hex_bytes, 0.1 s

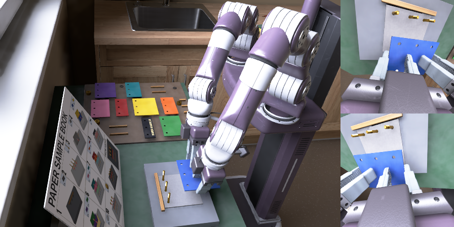R 125 666 687, -1 96 -27, -18 27 95, 32. L 140 664 599, -12 96 24, -18 -26 95, 38. Base. Camera 1555, 5 59 81, 100 -8 0

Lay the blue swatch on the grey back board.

8237EC816800800800ABA8227EC80B8008008009B8800800800
